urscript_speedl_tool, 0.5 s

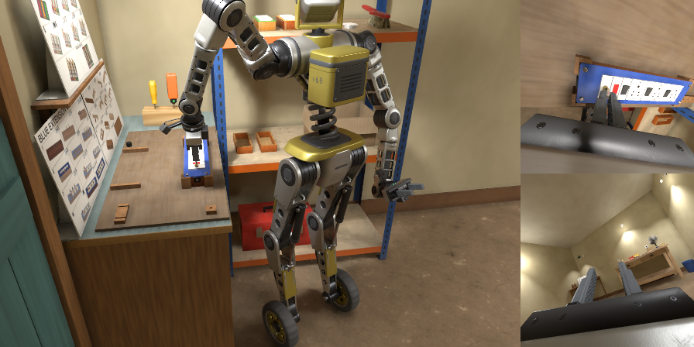R 543 723 1233, 30 -49 -82, -87 22 -45, 40. L -212 562 1181, -5 96 29, -15 -29 94, 5. Base. Camera 1504, 0 47 88, 100 1 0

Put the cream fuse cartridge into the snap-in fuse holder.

speedl(in_tool([0.000, 0.000, 0.000, 0.00, 0.00, 0.00]), a=5) # right
rq_move(162) # right
speedl(in_tool([0.001, -0.005, 0.012, 0.00, 0.00, 0.00]), a=5) # left
rq_move(255) # left
set_base([0.000, 0.000, 0.000])
